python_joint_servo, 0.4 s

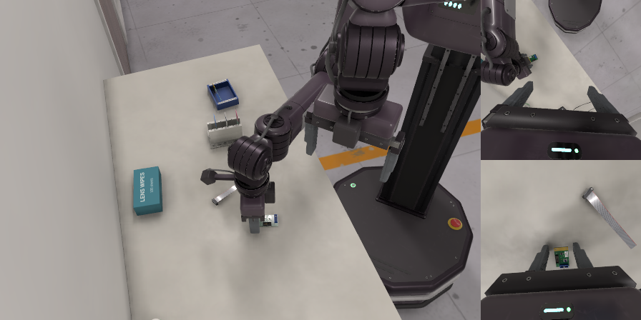R joints 12 1 6 89 0 -101 -124, 509 -272 17, 0 0 -100, -88 -47 0, 48. L joints 118 -12 -107 61 -84 35 160, 504 -97 310, 0 0 -100, 0 100 0, 110. Torso joints 766. Camera 945 2 850, -52 -36 -77, -49 87 -7
right.servo_j([0.204, 0.023, 0.099, 1.562, -0.002, -1.766, -2.160])
right.gripper.move(0.048)
left.servo_j([2.053, -0.206, -1.876, 1.058, -1.463, 0.604, 2.793])
left.gripper.move(0.110)
torso.move(0.766)

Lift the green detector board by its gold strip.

right.servo_j([0.204, 0.022, 0.101, 1.551, -0.004, -1.753, -2.160])
